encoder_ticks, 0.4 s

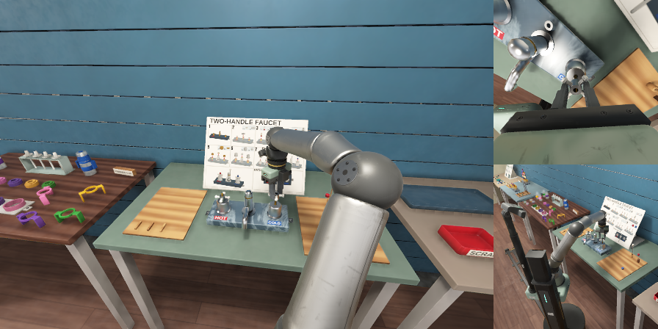R joints -95 -34 -119 89 -32 80 -20, 400 -363 132, -9 1 -100, -1 -100 0, 29. Torso joints 378. Base. Camera 4 94 596, 68 -54 -49, -62 -79 0
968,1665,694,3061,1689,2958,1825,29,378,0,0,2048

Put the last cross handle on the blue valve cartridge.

968,1662,693,3067,1686,2950,1828,0,377,0,0,2048
